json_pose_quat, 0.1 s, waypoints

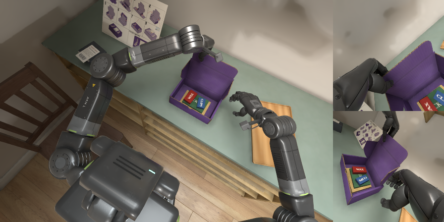R 600 -171 966, 17 24 -96, 73 63 28, 43, tips 15 17 124, 21 76 125, 4 76 125, -12 76 122, -27 78 110. L 686 56 1055, 15 -2 -99, -98 12 -15, 0, tips 16 -39 123, 21 -52 126, 4 -50 125, -13 -49 122, -28 -49 110. Base. Camera 158 -49 1602, 37 17 -91, 53 -85 5
{"right": {"position": [0.600, -0.171, 0.966], "rotation": [0.027, 0.406, 0.902, 0.144], "gripper": 0.043, "thumb": [0.015, 0.017, 0.124], "index": [0.021, 0.076, 0.125], "middle": [0.004, 0.076, 0.125], "ring": [-0.012, 0.076, 0.122], "little": [-0.027, 0.078, 0.110]}, "left": {"position": [0.686, 0.056, 1.055], "rotation": [0.049, -0.660, 0.748, -0.055], "gripper": 0.000, "thumb": [0.016, -0.039, 0.123], "index": [0.021, -0.052, 0.126], "middle": [0.004, -0.050, 0.125], "ring": [-0.013, -0.049, 0.122], "little": [-0.028, -0.049, 0.110]}, "base": [0.000, 0.000, 0.000]}

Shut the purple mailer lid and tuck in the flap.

{"right": {"position": [0.595, -0.186, 0.954], "rotation": [0.022, 0.264, 0.943, 0.199], "thumb": [0.016, 0.017, 0.124], "index": [0.021, 0.075, 0.125]}, "left": {"position": [0.687, 0.055, 1.043], "rotation": [0.044, -0.660, 0.749, -0.049], "thumb": [0.017, -0.056, 0.117], "index": [0.020, -0.040, 0.121], "middle": [0.004, -0.046, 0.123], "ring": [-0.012, -0.045, 0.120], "little": [-0.027, -0.049, 0.109]}, "base": [0.000, 0.000, -0.001]}
